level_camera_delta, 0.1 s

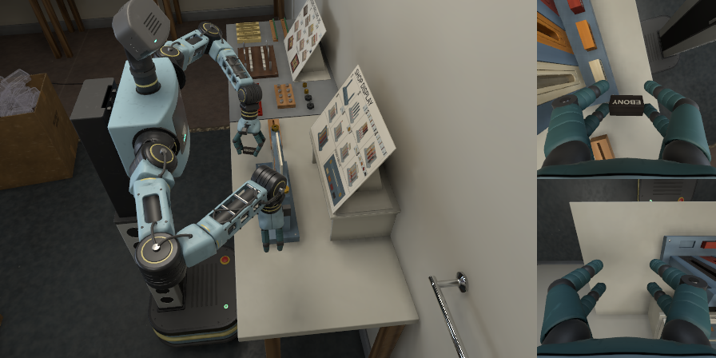R -27 939 658, 0 100 0, -9 0 100, 60, tips 19 -38 131, 19 38 131, -19 38 131, -19 -38 131. L -115 1052 1134, -8 96 -27, -98 -3 19, 45, tips 18 31 131, 19 -30 131, -19 -31 131, -19 31 131. Base. Camera 1180, -3 73 68, 100 4 0

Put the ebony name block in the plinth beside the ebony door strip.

R500500500500500500501t500500500i500500500m500500500r500500500 L497504420504553483501t500500500i500500499m500506499r500494499
